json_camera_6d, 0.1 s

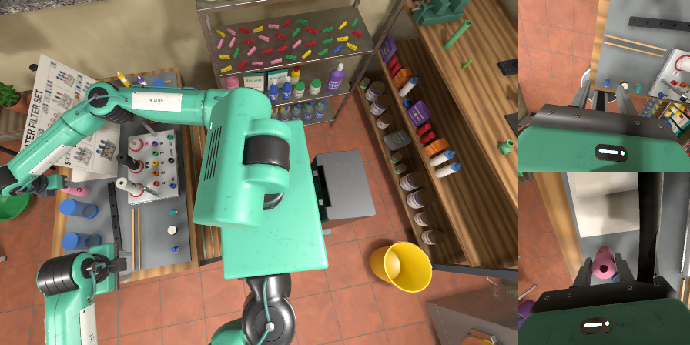R -729 53 880, -2 15 99, 98 -17 4, 43. L -380 267 661, 2 31 95, -21 -93 31, 50. Base. Camera 1836, -1 -31 -95
{"right": {"position": [-0.729, 0.053, 0.880], "rotation": [-0.175, -0.975, 0.141, 0.985, -0.170, 0.040], "gripper": 0.043}, "left": {"position": [-0.380, 0.267, 0.661], "rotation": [-0.978, 0.201, -0.050, -0.206, -0.928, 0.310], "gripper": 0.050}, "base": [0.000, 0.000, 0.000]}

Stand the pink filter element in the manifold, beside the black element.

{"right": {"position": [-0.729, 0.054, 0.880], "rotation": [-0.175, -0.974, 0.141, 0.985, -0.170, 0.041], "gripper": 0.032}, "left": {"position": [-0.380, 0.267, 0.661], "rotation": [-0.978, 0.201, -0.050, -0.207, -0.928, 0.310], "gripper": 0.050}, "base": [0.000, 0.000, 0.000]}
